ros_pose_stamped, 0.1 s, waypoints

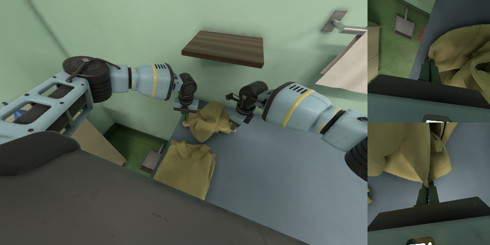R 596 -82 35, 0 0 -100, 92 -39 0, 4. L 578 162 21, -1 0 -100, 15 -99 0, 3. Base. Head 20 52. Camera 179 26 519, 58 21 -78, 35 -94 0
right_pose: {position: {x: 0.5958, y: -0.0824, z: 0.0350}, orientation: {x: -0.835, y: -0.550, z: -0.002, w: 0.001}}
right_gripper: {position: 0.0040}
left_pose: {position: {x: 0.5782, y: 0.1618, z: 0.0212}, orientation: {x: 0.997, y: 0.076, z: -0.004, w: 0.002}}
left_gripper: {position: 0.0033}
base: {forward: 0.0000, left: 0.0000, turn_left: 0.000}
head: {pan: 0.353, tilt: 0.900}

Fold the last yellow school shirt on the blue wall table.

right_pose: {position: {x: 0.5938, y: -0.1048, z: 0.0521}, orientation: {x: -0.826, y: -0.563, z: -0.003, w: 0.003}}
right_gripper: {position: 0.0000}
left_pose: {position: {x: 0.5793, y: 0.1614, z: 0.0286}, orientation: {x: 0.997, y: 0.075, z: -0.003, w: 0.000}}
left_gripper: {position: 0.0048}
base: {forward: -0.0006, left: -0.0004, turn_left: 0.000}
head: {pan: 0.351, tilt: 0.898}
